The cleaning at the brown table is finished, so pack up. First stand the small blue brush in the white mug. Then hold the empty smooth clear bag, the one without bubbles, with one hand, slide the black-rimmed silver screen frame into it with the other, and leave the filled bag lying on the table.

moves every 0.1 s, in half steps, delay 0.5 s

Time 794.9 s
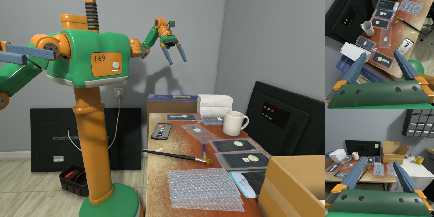C520 R440506336599515504503504400080e374535364 L521518465540580454417510445080e469505517

hold
R500506500 L500506500
R500518500e500518500 L500518500e500518500
R500534500e500534500 L500534500e500536500
R500548500e500546502 L500548500e498546500
R500554500e502550506 L500554500e494548500
R500548500e502546502 L500548500e496544500
R500542500e500542500 L500542500e500542500
R500540500e498540498 L500540502e502540500
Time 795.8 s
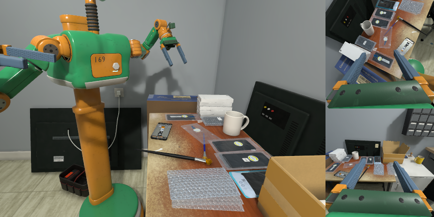C520 R440508336599515504503504400080e374537365 L521520465540580454417510445080e469506517

R500542502e498542498 L500540502e502542500
R500534500e498538494 L500534500e506540500
R500518500e498524494 L500520500e508526500
hold
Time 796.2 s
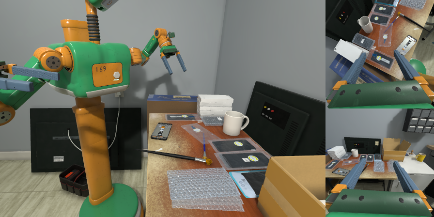C520 R440518336599515504503504400080e374546365 L521531464540580454417510445080e468516517

hold
hold
hold
R521522519496486504500 L527502479502508502494
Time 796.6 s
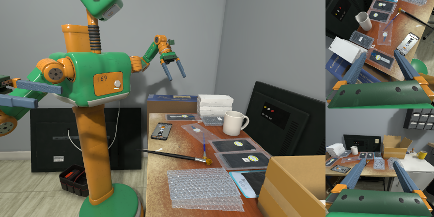C520 R441526336599515504503504400080e374555365 L521538465540580454417510445080e469525517

R543544538492472508500 L554506458504518502489
R558554548492464510500 L568516441506522504500
R562556550492464512500 L567522430506520502494
R560556554490464512500 L555530420506520502500
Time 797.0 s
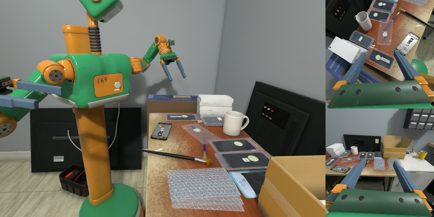C520 R441526336599515504503504400080e374556364 L521538465540580454417510445080e470526517

R558556558490464512500 L541538414506522502495
R560556564490464510500 L521548409506522502500
R561556570490464510500 L506556406504520500494
R557554576490464512500 L491558410504520500500
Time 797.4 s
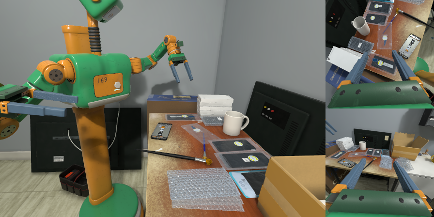C520 R450534344595520522522500403080e376557364 L531540455531582453411509456063e481521515

R553552582492464512500 L481556417504522502494
R549552588492464510500e563514486 L475552423504522502500
R545550590490464510500e570518493 L477550429504522502495
R545550582490464510500 L491546428504522504500
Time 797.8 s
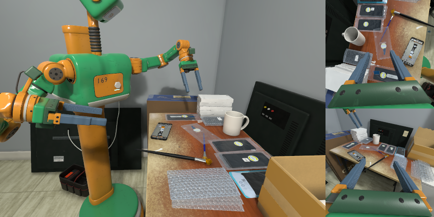C520 R463546356585529544547496412080e380556360 L538549437521585453405508471052e498519506

R549550572492464510500 L509542426504522504494
R552552566492464510500 L517540425504522504500
R552552564490464510500 L519538425504522502495e529512413
R550552564490464510500 L519538425504522502500e521510409
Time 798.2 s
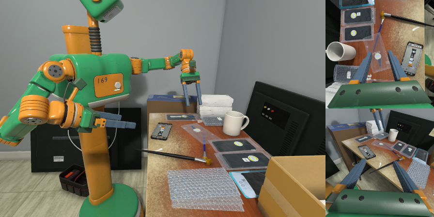C520 R474557374568538562569494428080e391558355 L535561420513588453401507486041e508521496

R550552564490466510500 L519538425504520502494e514510402
R550550562490466510500 L519538427504520502500
R548546558490468508500 L517534431502520502500
R529528537494480504500 L508522456502512500500
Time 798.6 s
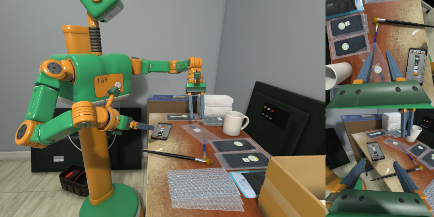C520 R485567389547547575586496449080e408560355 L537570405502590456400503502030e516524481

R507512514 L501508484500504498500
L496498498
hold
hold
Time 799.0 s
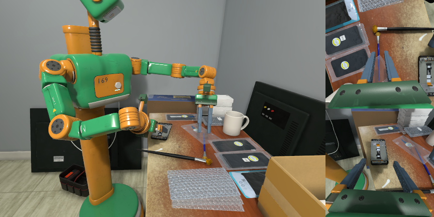C520 R496578402523555580596500473080e429557360 L541578389493591460401500517024e519526461

hold
hold
L494500500
hold
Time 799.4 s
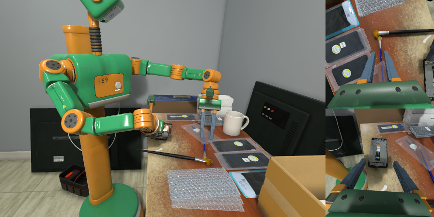C520 R498580406518557580598500479080e437554364 L542580386491591460402500521024e518527453

L496500502
hold
hold
R497516514500498500500 L496528500
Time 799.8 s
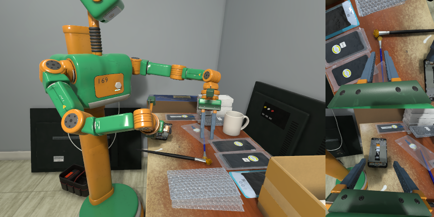C520 R498580406518557580598500478080e437554364 L542580386491591460402500521024e518527453

R497534528500494500500 L494556500
R499540528 L496560500
R499536520 L498548500
R499532514498500500500 L496526500
R498528510 L496508500
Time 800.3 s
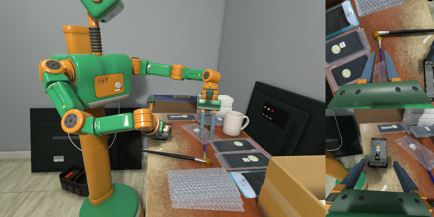C520 R498580406518557580598500478080e437554364 L542580386491591460402500521024e518527453

R498518506
hold
L498504500
L498504500500502500476
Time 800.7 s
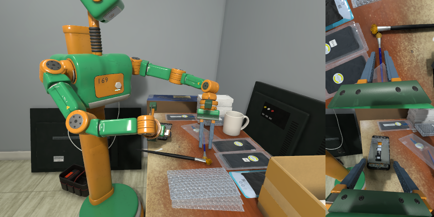C520 R499588411515557581598500481080e438556367 L541591385491591460402499521024e517532452

hold
hold
hold
hold
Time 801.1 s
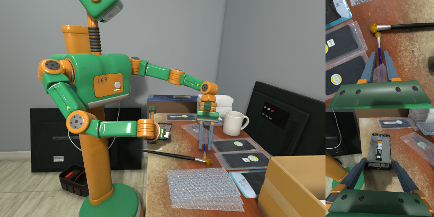C520 R499590412516557581598499481080e438556368 L541592385492591460402500521024e517533452

R498510502498500504492
hold
hold
hold
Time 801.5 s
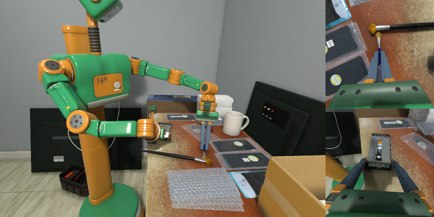C520 R499590412516557581598499481080e438556368 L541592385491591460402500522006e517533451

R498510502498500504490
hold
hold
hold
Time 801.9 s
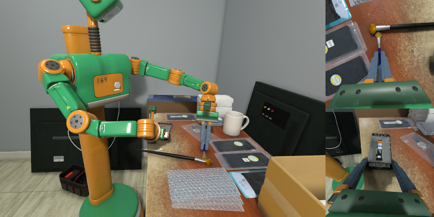C520 R499590412516557581598499481074e438556368 L541592385491591460402500522006e517533451

R498482502 L495476474486500503500
R498460502 L490450448470498507500
R498460504 L486432439462498507500
R494480502 L484430445462496505500
L486434451462490505500
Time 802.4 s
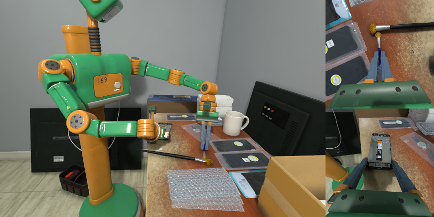C520 R499590412517557581598499481074e438556368 L541592385491591460402500522006e517533451

L492442458462486505500
L497446466464484505500
L501448474464484503500
L509446486466482501500
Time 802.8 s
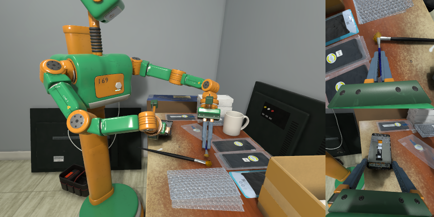C520 R499585412515558580598500481074e438555367 L540584377488583446402500521006e518533453

L518442503468478499500
L537440527472474497500
L552440548476472495500
L562440560476470493500
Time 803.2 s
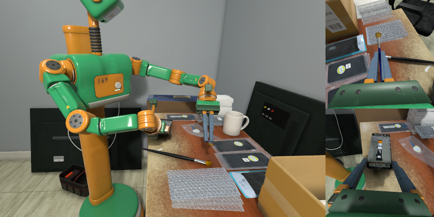C520 R499584412515558580598500481074e438555367 L538571368491565425401501512006e518534458

L564442564476470493500
L564442566476470493500
L564442566478468493500
L566440567478468493500
